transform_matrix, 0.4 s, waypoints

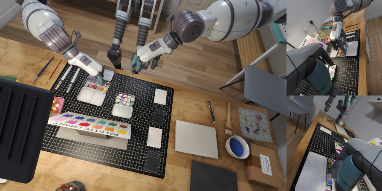R 588 -24 31, 5 19 -98, 27 94 20, 0, tips 30 54 100, 26 60 154, 8 54 93. L 524 176 146, 1 -1 -100, -58 82 -1, 53, tips 22 -7 153, 21 -108 154, 9 -55 93. Base. Camera 947 177 654, -49 5 -87, -21 96 17
right matrix: -0.960 0.275 0.054 0.588 0.280 0.941 0.191 -0.024 0.001 0.198 -0.980 0.031; gripper: 0.000; thumb: 0.030 0.054 0.100; index: 0.026 0.060 0.154; middle: 0.008 0.054 0.093
left matrix: -0.815 -0.579 0.005 0.524 -0.579 0.815 -0.008 0.176 0.000 -0.010 -1.000 0.146; gripper: 0.053; thumb: 0.022 -0.007 0.153; index: 0.021 -0.108 0.154; middle: 0.009 -0.055 0.093
base: 0.000 0.000 0.000

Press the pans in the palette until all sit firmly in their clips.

right matrix: -0.960 0.276 0.056 0.587 0.281 0.941 0.190 -0.015 -0.001 0.198 -0.980 0.031; thumb: 0.029 0.055 0.100; middle: 0.008 0.054 0.094
left matrix: -0.815 -0.579 0.006 0.524 -0.579 0.815 -0.009 0.176 0.000 -0.010 -1.000 0.146; thumb: 0.021 -0.008 0.153
